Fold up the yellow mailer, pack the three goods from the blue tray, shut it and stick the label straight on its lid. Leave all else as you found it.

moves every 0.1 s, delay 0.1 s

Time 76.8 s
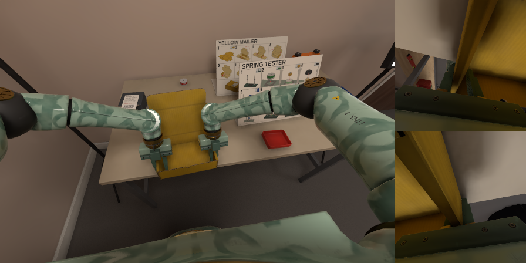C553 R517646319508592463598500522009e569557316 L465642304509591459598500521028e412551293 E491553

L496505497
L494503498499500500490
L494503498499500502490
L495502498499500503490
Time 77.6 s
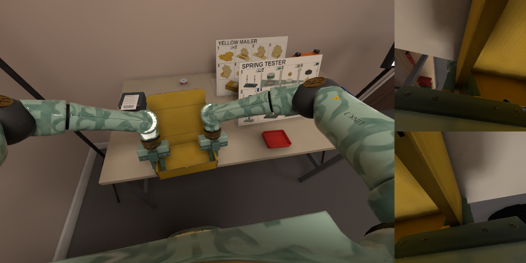C553 R516646319508592463598500522009e569557316 L463643304511590458598497520017e409551292 E491553

L498501499499500503492
L499501499500501502493
L499501499500501502494
L500501499500500502495
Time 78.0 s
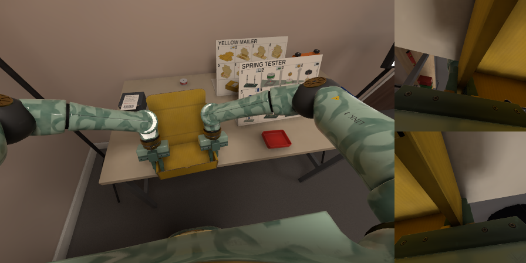C553 R516646319508592463598500522009e569557316 L463643303510590458598499520011e409551292 E491553

L500501500500501501495
L500501500500501501495
L501501500500501501508
L500503500
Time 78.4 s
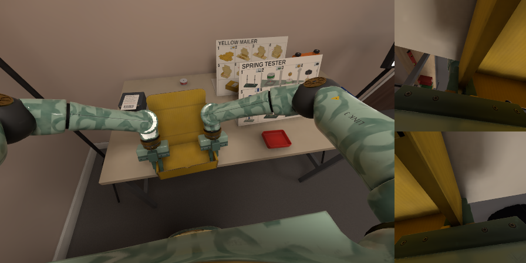C553 R516646319508592463598500522009e569557316 L462643303509590457598500521009e410550293 E491553

L499506499
L499508499
L499509499499501500506
L499509499
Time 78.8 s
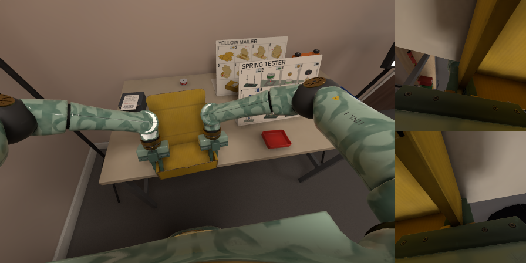C553 R516646319508592463598500522009e568557316 L462644304509590458598500521010e410551293 E491553

L499509500
L499510500
L499509499
L499509499
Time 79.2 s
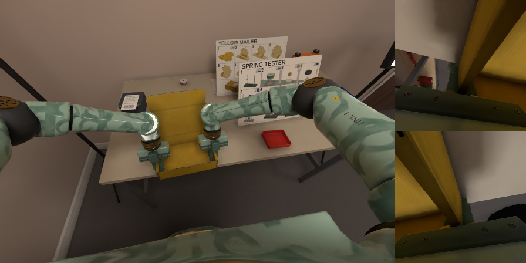C553 R516646319508592463598500522009e568557316 L462645304509590457598500521010e410552293 E491553

L499510499500501500510
L499510499
hold
L499508498
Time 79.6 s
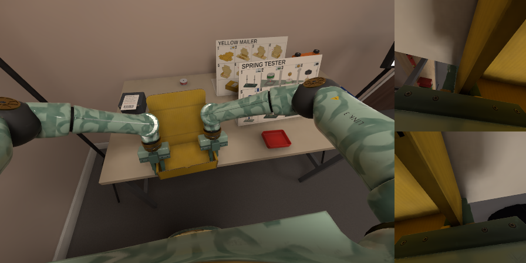C553 R516646319508592462598500522009e568557316 L462646304509591459598500521020e410553293 E491553

L499510497
L499510497496500500491
L499510497
L499510496
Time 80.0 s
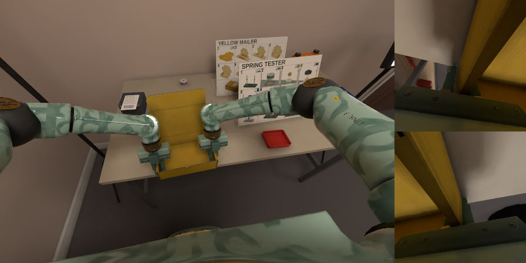C553 R516646319508592463598500521009e568557316 L462647305508592462598500521011e410553293 E491553

L499511496
hold
L499511496494501499489
hold
hold
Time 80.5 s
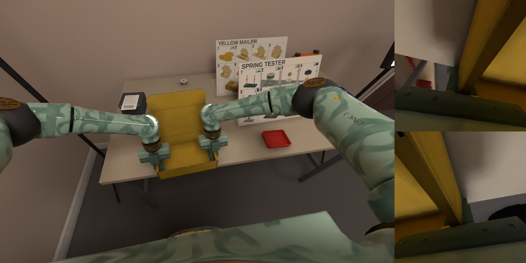C553 R516646320508592463598500521009e568557317 L462647305508592462598500520010e410553293 E491553

hold
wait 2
R501501496 L500504496
R501496495 L500496496
R501486492494501497500 L500485495495502500500
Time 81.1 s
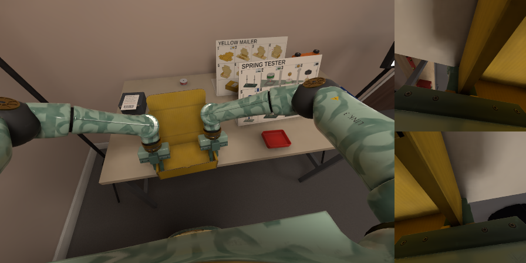C553 R516645319509592461598500521009e568557316 L462646304508591460598500520009e410552292 E491553

R501476488497503498500 L499475494498503500500
R500469488499503499500 L499468496500504500500
R500469489499503499500 L499469496500504500500
R500481494 L499481498
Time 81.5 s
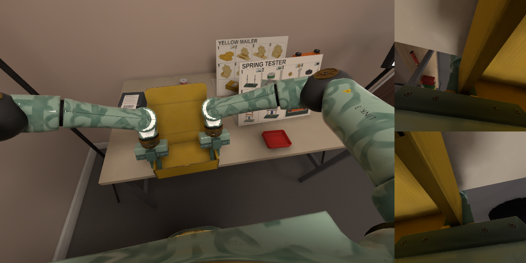C553 R517635314508590457599500517009e573549317 L462635302507590457599500516009e407544292 E491553

hold
L500499500
L500500500501502501500
R500500499
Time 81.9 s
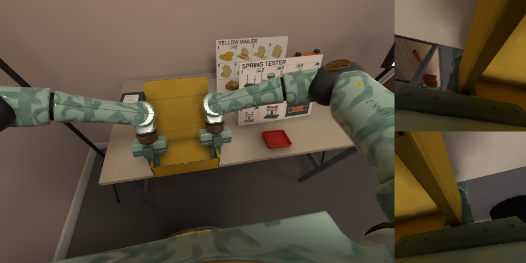C553 R517631313507590457599500516009e574548316 L461632301507590456599500516009e407543292 E491553

hold
B500498500
B500494501
B500489501
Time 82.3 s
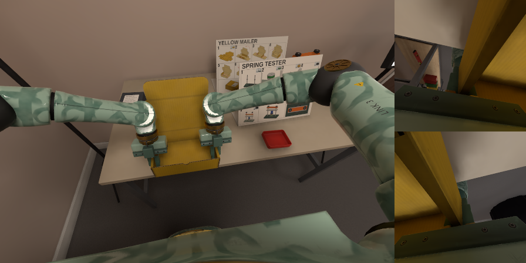C553 R517632313507590457599500516009e574548317 L462632301507590456599500515009e408543292 E491553

B499484501
L501499500 B499480502
B499475503
B499471503
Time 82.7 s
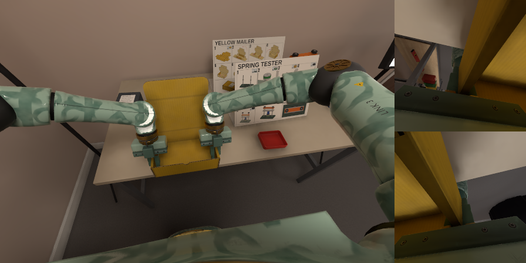C553 R517632313507590457599500516009e573548317 L461632301507590456599500515009e407543292 E491553

B499467503
B499463503
B499459504
B499456504
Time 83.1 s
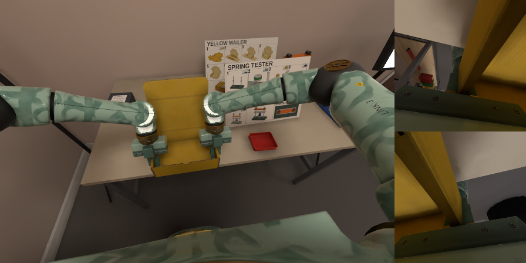C553 R517632313507590457599500516009e574548316 L461632301507590456599500515009e407543292 E491553

B499453505
B499450505
B498447505
B498446505
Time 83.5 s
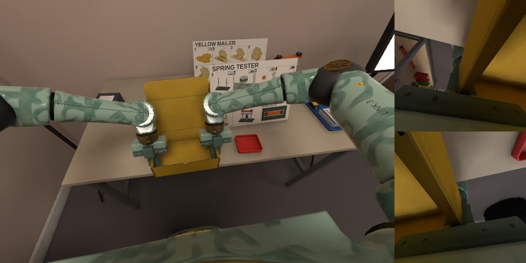C553 R517632313507590457599500516009e574548316 L462632301507590456599500515009e408543292 E491553

B498443506
B498442506
B499440506
B499438506
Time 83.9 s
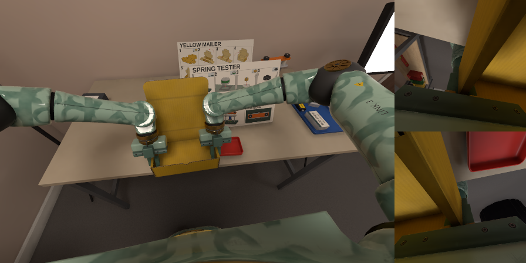C553 R517632313507590457599500516009e573548316 L461632301506590456599500515009e407543292 E491553

B498439506
B498437506
B498439506
B498437506
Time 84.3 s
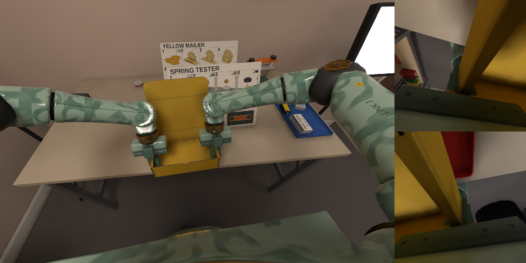C553 R516632313507590457599500516009e573548317 L461632301506590456599500515009e407543292 E491553

B499438506
B499441505
B498441505
R499499499500500498500 B498442506
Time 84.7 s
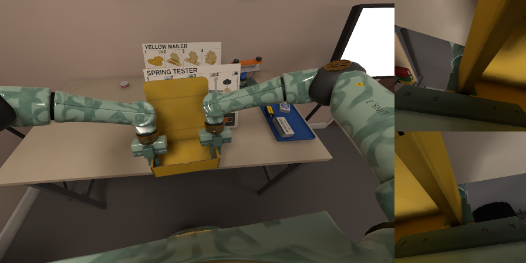C553 R516632313507590457599500516009e573548316 L461632301506590456599501515009e407543292 E491553

B498445506
R500500499 B499447505
B499450505
B498453505
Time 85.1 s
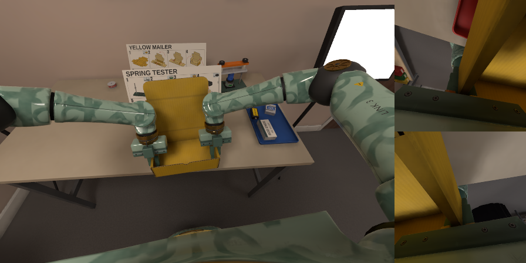C553 R516631313507590457599500516009e573548317 L461632302506590456599500515009e407543292 E491553

B498455504
B499460503
B499464504
L499500500501501500500 B499467504
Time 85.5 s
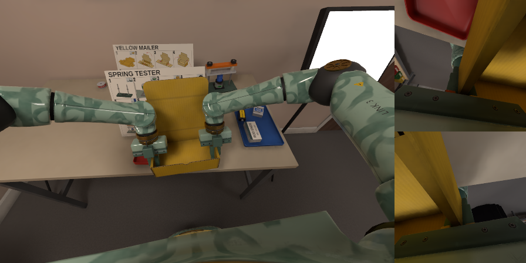C553 R516632313507590457599500516009e573548317 L461632302506590456599500515009e406543292 E491553

B499471503
B499475502
B500480502
B500485501
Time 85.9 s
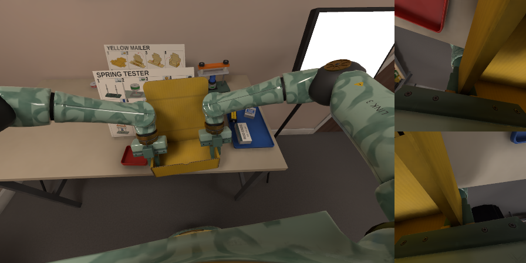C553 R516632313507590457599500516009e573548317 L461632301506590457599500515009e407543292 E491553

B500489501
B500493501
hold
hold
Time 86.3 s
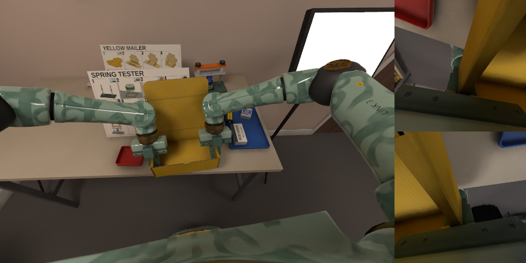C553 R516632313507590457599500516009e573548316 L461632301506590456599500515009e407543292 E491553

hold
hold
hold
R500517501500500500500 L500516502500500500500
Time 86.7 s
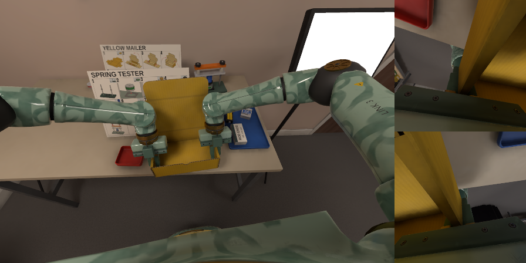C553 R517632313507590457599500516009e573548316 L461632301507590456599500515009e407543292 E491553

R500532503 L499532503
R500531503 L499531503
R500521501 L500521501
R501513499 L500513499
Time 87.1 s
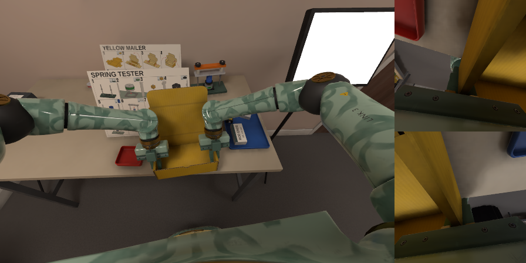C553 R516643314507590456599500516009e571556315 L461643302507589456599500515009e410552292 E491553

R501508499 L500508499
L500506499
hold
hold
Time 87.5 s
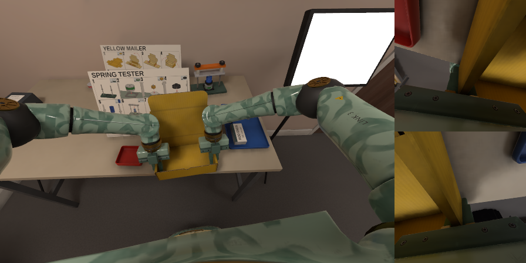C553 R516645315506592460599500516009e571557316 L461646303506591460599500515009e410553293 E491553

R500500501500500500500
hold
L499502498496501500500
hold
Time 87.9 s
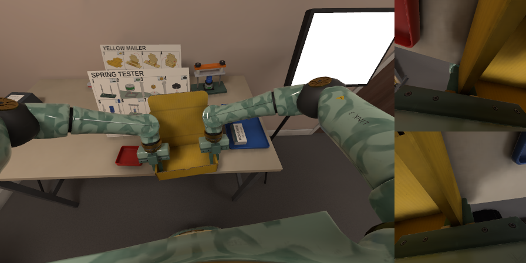C553 R516645315506592461599500516009e571557316 L461646303506591460599500516009e410553292 E491553

hold
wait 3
R500500500500500500521 L500503498496501500521
R500502499498500499500
R500499499499500499500 L499498499498500500500
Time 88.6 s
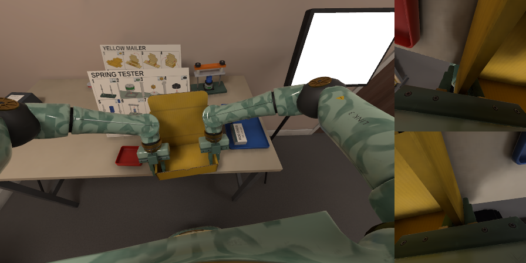C553 R516645315506592460599500516028e571557316 L461646303506591459599500515030e410553292 E491553

R501477504511500503500 L499480503509499500500
R502452511525500507500 L499459507521499501500
R510444515528500508500 L499448507528499501500
R522454518523500505500 L495451505527498500500
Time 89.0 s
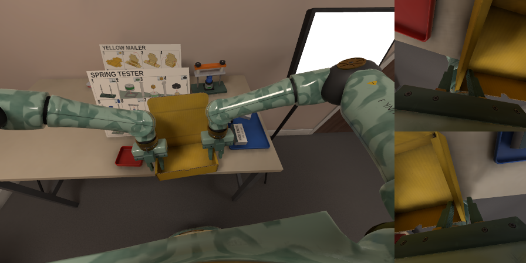C553 R517631318500599483599503516030e579547315 L461634305505598480599498516030e405543291 E491553

R538472526513501501500 L478465503517498495500
R550487533504502498540 L460481501507500490500
R554495537500504497540 L451489498503500488500
R551498540499506498536 L453491496502500489500
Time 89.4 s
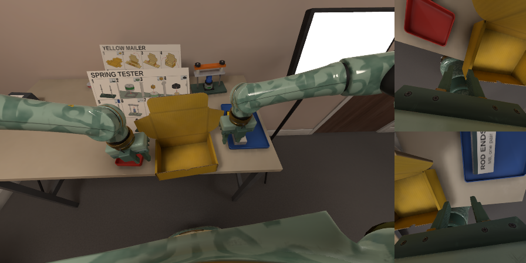C553 R535621330498600500599502514060e596536309 L449621306515599503597484516030e388531278 E491553

R538505546500506499500 L472495497501500493500
R525514550500506499504
R510528538500504499500
R500536521 L500500501499500501500
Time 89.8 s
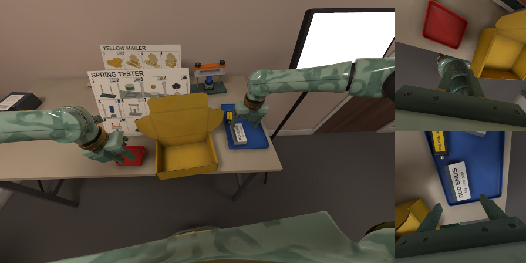C553 R549627352499600499600501505085e598541308 L439619305524597505596475516030e374533263 E491553

R497524507
R499509501501501500500
hold
R500500500
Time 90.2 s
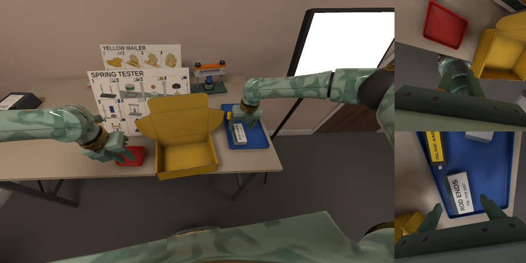C553 R549633354500600500600500504085e596545309 L439619305524597504596476516030e375533264 E491553

hold
hold
R499499499
L500500499
R500499499
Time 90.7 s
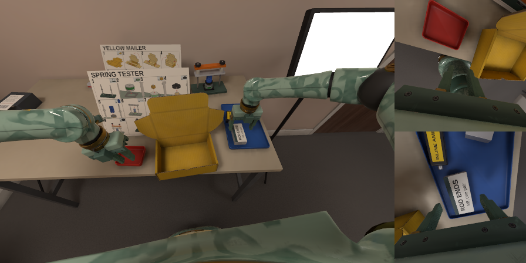C553 R548633354500600500600500504085e596545309 L439619305523597504596476516030e375533264 E491553

hold
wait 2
R501511500500499500490
R502521501
R502523501
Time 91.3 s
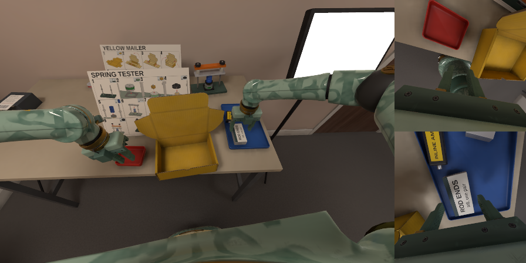C553 R549636354500600500600500505075e595546309 L439619305523597504596476516030e375533264 E491553

R501521500 L500499500
R500516499
R500511499
R500505499
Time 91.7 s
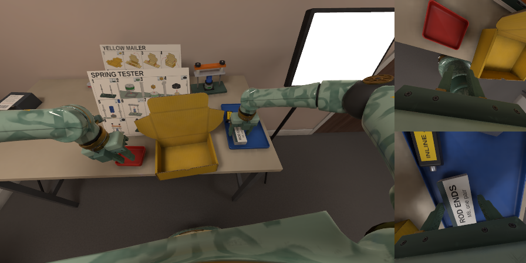C553 R549644354500600500600500505075e593552310 L439619305523597504596476516030e375533263 E491553

hold
R501500500
R501500500500500500472
hold
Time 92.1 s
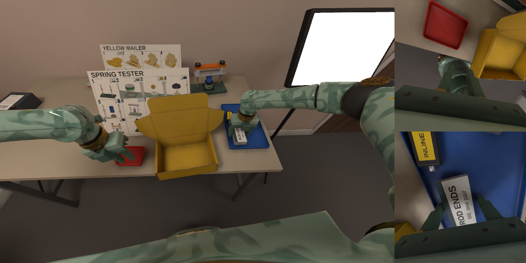C553 R549645354500600500600500505072e593553310 L439619305523597504596476516030e375533263 E491553

hold
hold
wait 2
R500490500500500500490
R500478500e504484501
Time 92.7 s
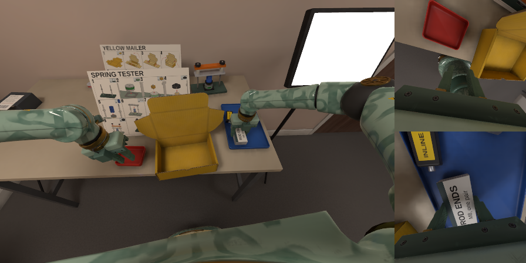C553 R549645354500600500600500505054e593553309 L439619305523597504596476516030e375533263 E491553

R500460499
R500447494
R501452478499498500500
R498464462499497500500
